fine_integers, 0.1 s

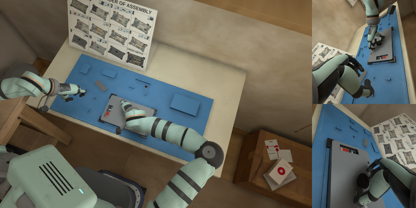R 472 3 22, 0 -1 -100, 71 70 -1, 30, tips 12 13 91, 12 75 91, 5 37 62. L 426 203 130, 0 0 -100, -71 71 0, 14, tips 14 -21 90, 14 -58 92, 6 -36 62. Base. Camera 197 -206 996, 35 10 -93, 36 -93 3
47244,329,2201,12065,28928,-135,3010,1162,1329,9120,1201,7534,9106,532,3664,6176,42633,20304,12953,11987,-29036,74,1381,1412,-2091,9039,1412,-5846,9170,556,-3619,6202,0,0,0

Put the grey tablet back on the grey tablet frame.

47184,-79,1929,12084,28938,3,1693,1320,1985,8914,1408,5982,8899,532,3664,5876,42675,20148,13010,11989,-29046,44,1373,1385,-2075,9050,1398,-5782,9161,550,-3630,6222,16,-12,-3
